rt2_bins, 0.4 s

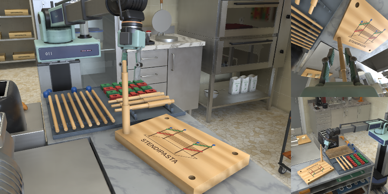R 928 116 202, 20 -12 -97, 74 67 7, 32. Base. Camera 1680 -160 437, -86 37 -36, 40 92 0

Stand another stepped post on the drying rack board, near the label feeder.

0 96 151 103 162 143 85 169 128 128 128
